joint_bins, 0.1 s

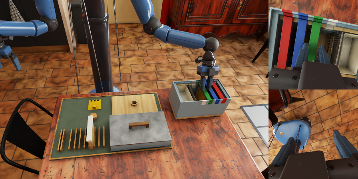R joints 29 -3 116 0 -113 -29, 364 -375 202, 0 0 -100, 0 -100 0, 94. L joints 66 24 69 21 -79 -56, 373 692 162, 42 8 -91, 20 -98 0, 25. Torso joints 817. Base. Camera 1110 353 843, -71 -4 -70, -8 100 2

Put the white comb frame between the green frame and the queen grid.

128 128 128 128 128 128 255 125 125 140 127 121 134 102 128 128 128 128
